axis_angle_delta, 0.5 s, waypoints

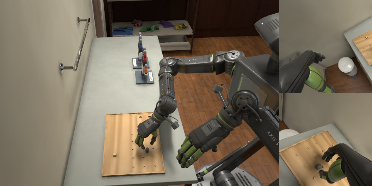R 520 -79 61, -1 -1 -100, 99 12 -1, 31, tips 15 24 124, 24 70 126, 7 70 126, -10 40 66, -22 40 60. L 456 225 335, 0 0 -100, -100 0 0, 96, tips 15 12 123, 21 -106 124, 4 -106 125, -13 -107 122, -28 -104 102. Base. Camera 758 646 949, -21 -76 -61, -96 28 -1

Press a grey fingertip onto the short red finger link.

right position: 0.1 -0.1 -3.3; thumb: 0.0 0.0 0.0; middle: 0.0 0.0 0.0; ring: 0.0 0.0 0.0; little: 0.0 0.0 0.0
left position: 0.0 0.0 0.0
base: 0.0 0.0 0.0
